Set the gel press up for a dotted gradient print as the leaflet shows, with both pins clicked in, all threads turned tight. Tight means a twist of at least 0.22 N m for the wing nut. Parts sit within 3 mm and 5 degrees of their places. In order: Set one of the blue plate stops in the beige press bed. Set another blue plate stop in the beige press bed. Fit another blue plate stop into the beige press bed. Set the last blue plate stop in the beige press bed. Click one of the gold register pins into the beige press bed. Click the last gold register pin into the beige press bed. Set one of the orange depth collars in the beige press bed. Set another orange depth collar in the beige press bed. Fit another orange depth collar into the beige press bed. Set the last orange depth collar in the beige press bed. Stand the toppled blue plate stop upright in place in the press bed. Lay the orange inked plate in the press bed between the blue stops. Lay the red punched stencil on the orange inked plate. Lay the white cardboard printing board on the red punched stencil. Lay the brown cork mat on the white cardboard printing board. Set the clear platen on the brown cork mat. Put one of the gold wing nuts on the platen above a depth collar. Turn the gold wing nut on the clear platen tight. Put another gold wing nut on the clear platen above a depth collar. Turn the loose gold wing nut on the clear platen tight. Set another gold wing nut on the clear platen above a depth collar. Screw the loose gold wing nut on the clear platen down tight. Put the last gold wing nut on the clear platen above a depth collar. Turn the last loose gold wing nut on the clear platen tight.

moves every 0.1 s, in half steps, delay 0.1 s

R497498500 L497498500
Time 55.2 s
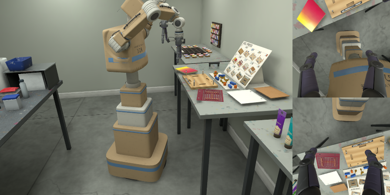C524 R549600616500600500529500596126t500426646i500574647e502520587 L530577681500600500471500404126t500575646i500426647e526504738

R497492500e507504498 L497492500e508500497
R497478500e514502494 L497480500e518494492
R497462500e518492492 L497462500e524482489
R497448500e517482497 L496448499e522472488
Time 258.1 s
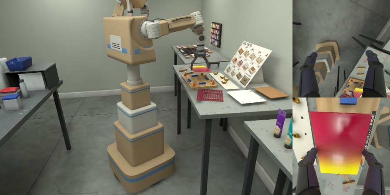C524 R596633658500600501400500494120t500428647i500564648e574540615 L493582789500600500591500542126t500575646i500426647e442505768

R480548451513498507500
R491544478513498507500
R498526493
R499506499
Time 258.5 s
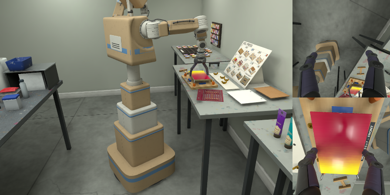C524 R593643650496599509400497493120t500428647i500564648e578545600 L493582789500600500591500542126t500575646i500426647e443505768

hold
hold
hold
R500496497
hold
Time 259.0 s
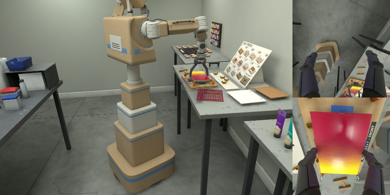C524 R592643650496599509400497493120t500428647i500564648e578546599 L493582789500600500591500542126t500575646i500426647e442505768

hold
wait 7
R494498500501500499500
R490500502503500497500
R489502500501500496500
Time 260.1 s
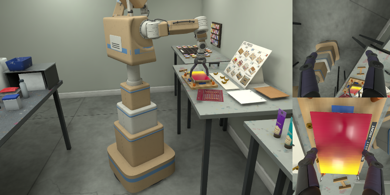C524 R593644650496599510400497493120t500428647i500564648e578546599 L493582789500600500591500542126t500575646i500426647e443505768

R492504500
R496506499
R497506497
R498504496
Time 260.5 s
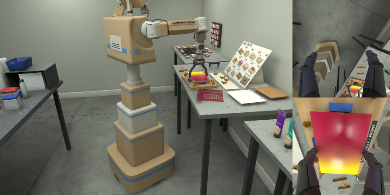C524 R591645651498599510400499493120t500428647i500564648e579547599 L493582789500600500591500542126t500575646i500426647e443505768

R501500496
R501498496
R501498496
R500500494
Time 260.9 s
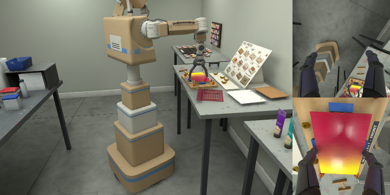C524 R592646651498599510400499493120t500428647i500564648e579548599 L493582789500600500591500542126t500575646i500426647e443505768

hold
R500500497
R499500499
R499502499
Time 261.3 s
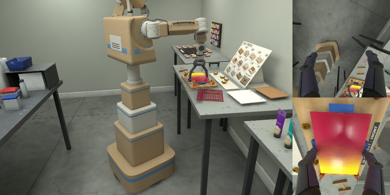C524 R592647650498599510400499493120t500428647i500564648e579548599 L493582789500600500591500542126t500575646i500426647e443505768

R497502497
hold
R497498497
R499498499
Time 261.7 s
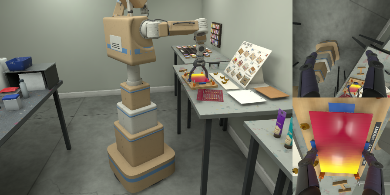C524 R592648650498599510400499493120t500428647i500564648e578549599 L493582789500600500591500542126t500575646i500426647e443505768

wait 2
Rt500528505i500459500
R499498499t500502501i500496501
Rt500498500i500502500
Rt500496499i500504500
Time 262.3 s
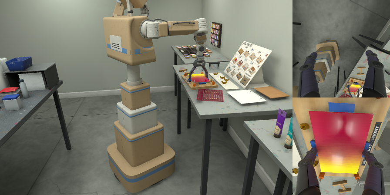C524 R592648650498599510400499493121t500427646i500565648e578549599 L493582789500600500591500542126t500575646i500426647e443505768

Rt500493497i500511498
Rt500492496i500511497
Rt500496497i500508497
Rt500501500i500504498
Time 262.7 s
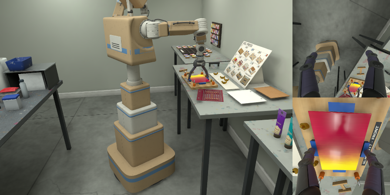C524 R592648650498599510400499493126t500420644i500573646e578549599 L493582789500600500591500542126t500575646i500426647e443505768

R497498497
Ri500502500
Ri500501500
hold
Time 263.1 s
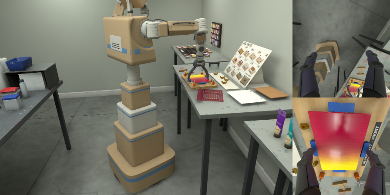C524 R592648650498599510400499493126t500421644i500578645e578549599 L493582789500600500591500542126t500575646i500426647e443505768

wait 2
R499468499499500499500t500491494i500509494
R500438494493500499500t500483487i500518488
R499420475487504499500
R498426449483508498500e498446487
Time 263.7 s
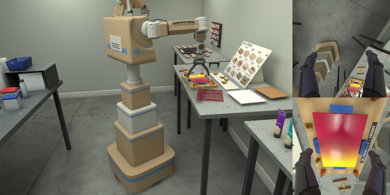C524 R592643650499600508400500493126t500414639i500584641e578545599 L493582789500600500591500542126t500575646i500426647e443505768

R501452416489512498500e500460453
R501480392494514500500
R502496380499516501500
R502500380499516501500
